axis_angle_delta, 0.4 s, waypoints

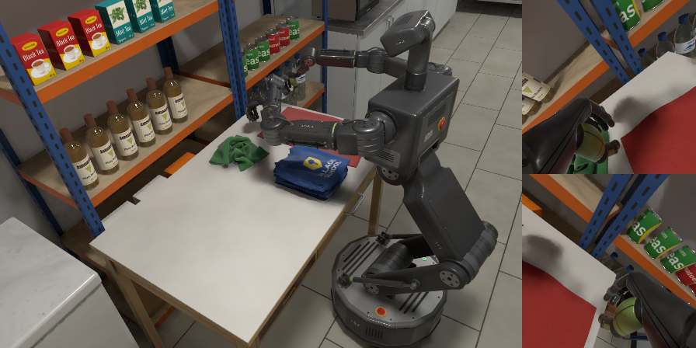R 692 -140 910, -1 0 -100, 99 16 -1, 24, tips 15 28 124, 21 66 125, 4 66 125, -13 67 122, -27 69 110. L 651 101 915, 0 0 -100, -99 -17 0, 24, tips 15 -28 124, 21 -66 126, 4 -67 126, -13 -67 122, -28 -69 109. Base. Camera -492 1122 1872, 58 -50 -64, -71 -70 -10

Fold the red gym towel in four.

right position: 0.4 0.5 -7.3; rotation: 0.13 -0.64 0.76 0.6; thumb: 0.0 0.1 0.0; index: 0.0 0.0 0.0; middle: 0.0 0.0 0.0; ring: 0.0 0.0 0.0; little: 0.0 0.0 0.0
left position: 0.2 0.8 -7.4; rotation: 0.12 -0.62 0.78 0.6; gripper: 2.4; thumb: 0.0 -0.1 0.0; index: 0.0 0.0 0.0; middle: 0.0 0.0 0.0; ring: 0.0 0.0 0.0; little: 0.0 0.1 0.0
base: 0.0 0.0 0.0
